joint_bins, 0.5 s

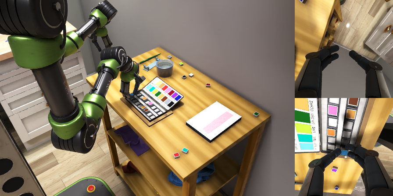R joints -38 -4 108 -17 -67 -154, 428 12 34, 0 0 -100, -97 -23 0, 12, tips 0 -15 145, 12 13 145, -12 15 147. L joints 12 12 94 -42 -108 -94, 501 381 67, 0 0 -100, -35 94 1, 25, tips 0 22 145, 12 -20 146, -12 -20 146. Torso joints 697. Base. Camera -32 -770 771, 43 63 -65, 79 -61 -6

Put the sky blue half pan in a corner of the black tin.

128 129 123 126 130 132 0 128 128 128 128 128 128 128 128 128 128 128 128 128 128 128 50 128 128 128 128 128 128 128 128 128 128 128 128 128
